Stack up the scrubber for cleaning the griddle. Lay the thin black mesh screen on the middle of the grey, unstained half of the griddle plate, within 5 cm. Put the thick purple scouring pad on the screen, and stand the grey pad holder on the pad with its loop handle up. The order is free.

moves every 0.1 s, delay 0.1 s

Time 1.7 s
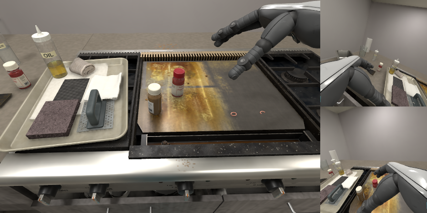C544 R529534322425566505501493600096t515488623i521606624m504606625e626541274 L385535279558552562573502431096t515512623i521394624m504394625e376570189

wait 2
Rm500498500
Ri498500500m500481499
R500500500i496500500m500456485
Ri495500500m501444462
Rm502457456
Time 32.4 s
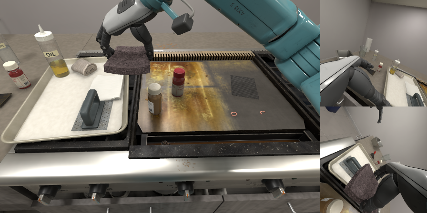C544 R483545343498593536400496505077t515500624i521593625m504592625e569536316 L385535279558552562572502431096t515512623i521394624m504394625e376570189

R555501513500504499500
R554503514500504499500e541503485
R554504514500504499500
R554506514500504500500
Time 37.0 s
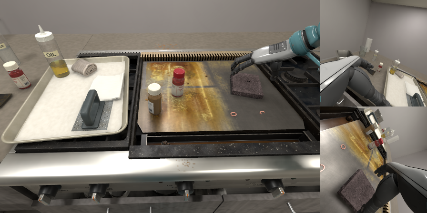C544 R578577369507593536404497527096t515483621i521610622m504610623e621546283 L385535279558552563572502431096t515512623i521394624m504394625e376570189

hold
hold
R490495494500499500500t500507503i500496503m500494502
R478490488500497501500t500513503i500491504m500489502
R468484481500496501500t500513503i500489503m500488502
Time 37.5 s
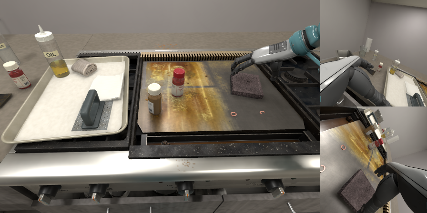C544 R576577368507593536404497527096t515484621i521609622m504609624e621546282 L385535279558552562572502431096t515512623i521394624m504394625e376570189

R462481476500495500500i500490502m500490501
R458479473500495500500t500502500i500491500m500489500
R456479473500495500500t500504500i500488500m500488500
R456479475500495501500t500509500i500489500m500488500
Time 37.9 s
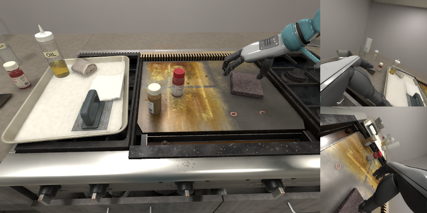C544 R561569359504593536402497521084t515497624i521596626m504595626e621545283 L385535279558552562573502431096t515512623i521394624m504394625e376570189

R456481476500495501500t500512500i500488500m500488500
R454483477500495501500t500512500i500488500m500489500
R452484478500494501500t500511500i500495500m500495500
R451486480499494500500t500510500i500495500m500496500
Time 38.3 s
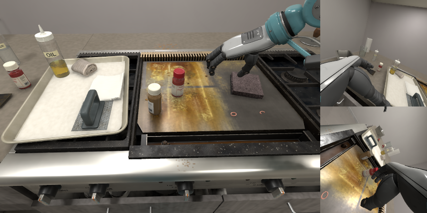C544 R545562350502593537401496515062t515506624i521583625m504582625e616545289 L385535279558552562573502431096t515512623i521394624m504394625e376570189

R450488482500494500500t500502500e472497528
R449489484500495501500
R448490486500495501500t500499500
R447492488500494500500t500506499i500496499m500498499
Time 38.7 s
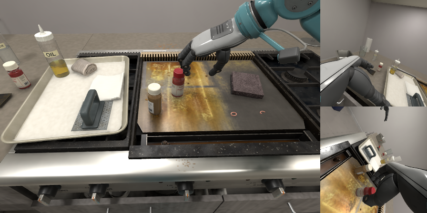C544 R524556342499593537400496507047t515515624i521577625m504576625e605544301 L385535279558552562573502431096t515512623i521394624m504394625e376570189

R447494489500494500500t500502500i500499500m499500500
R447496490500494501500t500503500i500499500m500499500
R447496491500495501500i500502500m500501500
R446496492501495501500i500501500
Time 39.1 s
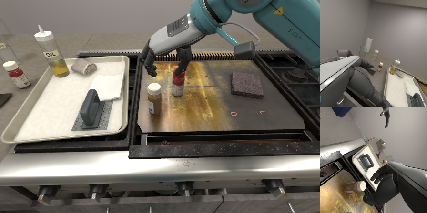C544 R499553337495593536400496498044t515517624i521575625m504576625e587543311 L385535279558552563573502431096t515512623i521394624m504394625e376570189

R446497491501495501500m500501500
R447502490500495501500e457494508
R449509488500495501500
R453516487501496501500
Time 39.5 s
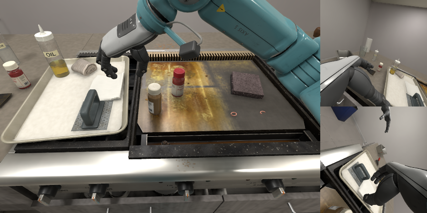C544 R479552333492593536400495492044t515518624i521576625m504576625e568540317 L385535279558552563573502431096t515512623i521394624m504394625e376570189

R458522486
R467521489500498501500
R477516492
R488508496
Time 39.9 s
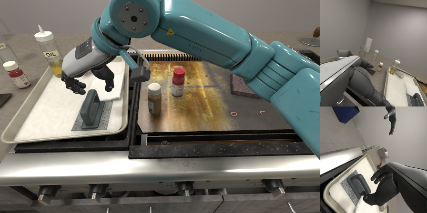C544 R459560328490593536401495487044t515518624i521576625m504576625e553543317 L385535279558552562573502431096t515512623i521394624m504394625e376570189

hold
R500500500
hold
hold
R494507504500504500500e490511498
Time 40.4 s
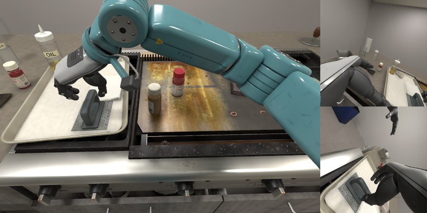C544 R456562327489593536401494486044t515518624i521576625m504576625e551544317 L385535279558552562573502431096t515512623i521394624m504394625e376570189

R488514509501508499500e478529493
R487520510500510499500e474536490
R489522508500509500500e480532490
R494522505501505500500e490524493
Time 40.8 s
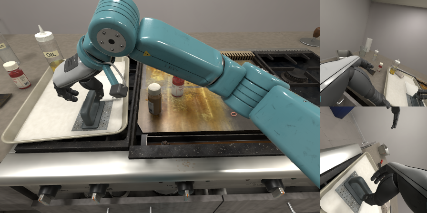C544 R453566329493593537400495493044t515518624i521576625m504576625e544553315 L385535279558552562573502431096t515512623i521394624m504394625e376570189

R497519502
R500511501
R501504500
hold
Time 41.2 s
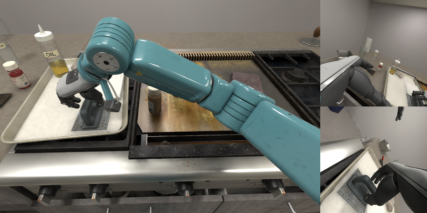C544 R451574331495593538400495499044t515518624i521576625m504576625e542560312 L385535279558552562573502431096t515512623i521394624m504394625e376570189

hold
hold
Rt500505500i500495500m500495500
hold
Ri500495500m500495500
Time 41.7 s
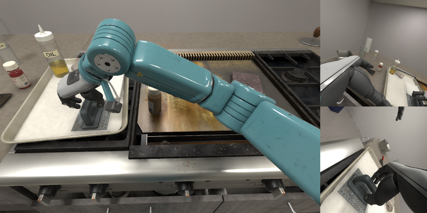C544 R451574331495592538400495499039t515520624i521574625m504574625e542560312 L385535279558552562573502431096t515512623i521394624m504394625e376570189

Rt500504500i500495500m500495500
Rt500504500i500495500m500495500
Rt500504500i500495500m500495500
Rt500504500i500495500m500495500
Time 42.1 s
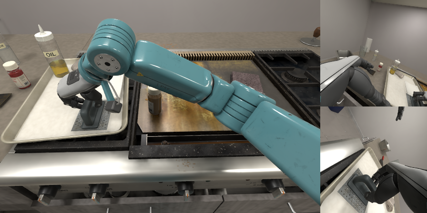C544 R451574331495592538400495499030t516524624i521568625m504569625e542560312 L385535279558552562573502431096t515512623i521394624m504394625e376570189

Rt500504500i500495500m500495500
Rt499505500i500495500m500495500
Rt499505500i500495500m500495500
Rt499500500i500495500m500501500
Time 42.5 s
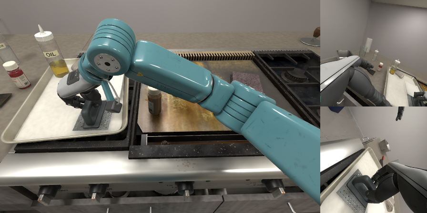C544 R451574331495592538400495499018t515529625i521562625m504562625e542560312 L385535279558552562573502431096t515512623i521394624m504394625e376570189

Rt500499500i500495500
Rt500502499i500499499m500499499
Rt501511497i500497498m500495499
Rt501515497i500495498m500494499
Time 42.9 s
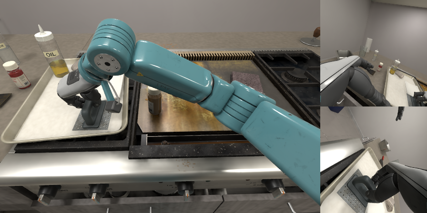C544 R451574331495592538400495499017t515529624i521559625m504562625e542560312 L385535279558552562573502431096t515512623i521394624m504394625e376570189

Rt501514497i499493498m500495499
Rt501514496i499491497m500495498
Rm500494498
hold
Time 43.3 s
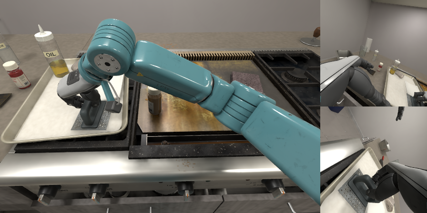C544 R451574331495592538400495499013t515532624i521559625m504561625e542560312 L385535279558552562573502431096t515512623i521394624m504394625e376570189

hold
R501487499t501514495m501494497
R502474498t501515495i500490496
R502468497
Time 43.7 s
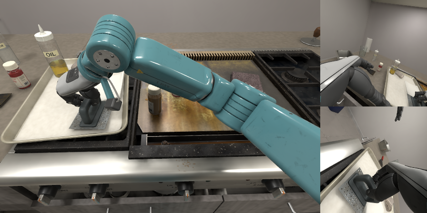C545 R451571331495592538400495499013t516532624i521559625m504561625e542559313 L385535279558552562573502431096t515512623i521394624m504394625e376570189

R502472497t501516495
R502483499t501518494i499490496m500493497
hold
R500499500
